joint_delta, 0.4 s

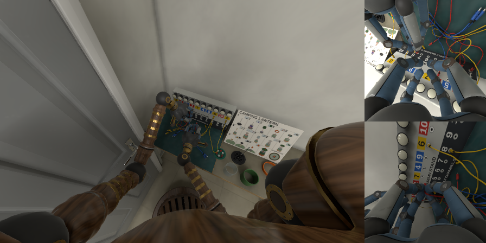R joints 2 -21 -24 109 -88 -51 -62, 583 -205 175, 86 -49 -15, 18 55 -82, 1, tips 0 -13 175, 10 1 174, 0 8 173, -10 0 173. L joints -9 23 -21 99 35 -96 -36, 637 -158 236, 9 -56 -82, -20 80 -57, 20, tips 0 20 179, 21 1 179, 0 -20 179, -20 0 179. Torso joints 511. Base. Head -10 54. Camera 107 -14 946, 57 -11 -81, -18 -98 0

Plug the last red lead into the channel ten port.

R514437553544474540558499t500506496i487500492m500490494r510500493 L496503469545407482511499t500500500i499500500m500500500r500500500 E500500
